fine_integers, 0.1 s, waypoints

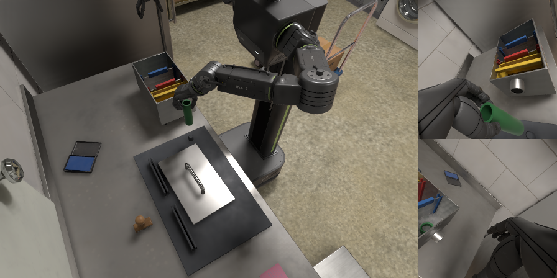R 401 -374 291, 0 0 -100, 100 0 0, 81, tips 13 -10 103, 18 89 104, 3 90 105, -11 90 102, -24 88 86. L 484 134 225, 0 0 -100, -64 77 0, 25, tips 12 -19 104, 18 -58 106, 4 -57 106, -11 -51 102, -23 -52 92. Base. Camera 727 730 934, -28 -49 -82, -87 49 0
40144,-37380,29081,-22202,-22199,12,8060,1254,-1035,10329,1775,8899,10427,330,8962,10528,-1055,8990,10218,-2364,8785,8576,48399,13389,22538,-10653,29508,19,2528,1243,-1948,10442,1787,-5761,10564,370,-5712,10565,-1058,-5067,10241,-2281,-5240,9190,0,0,0

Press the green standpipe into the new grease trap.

40176,-37416,29059,-22207,-22202,1,8060,1252,-1034,10329,1776,8898,10428,330,8961,10529,-1056,8989,10218,-2364,8784,8576,48282,3636,29633,-12316,28867,55,1065,1349,-3652,9989,1746,-4641,10222,403,-5173,10376,-1060,-5120,10244,-2285,-5294,9192,-33,18,-1
